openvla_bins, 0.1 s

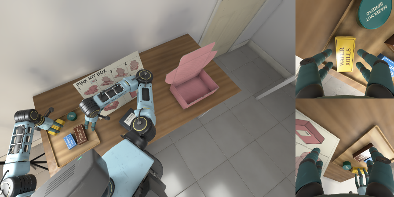R -311 113 788, -26 34 90, -26 88 -40, 112, tips 19 -66 131, 19 66 131, -19 66 131, -19 -66 131. L -592 178 853, -2 42 91, 93 35 -14, 58, tips 19 37 131, 19 -37 131, -19 -38 131, -19 38 131. Base. Camera 898, 1 -42 -91

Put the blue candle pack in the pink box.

128 128 128 128 128 128 255 128 128 128 128 128 128 128 128 128 128 128 128 128 129 130 128 128 128 104 128 132 129 128 121 130 128 121 130 128 133 130 128 128 128
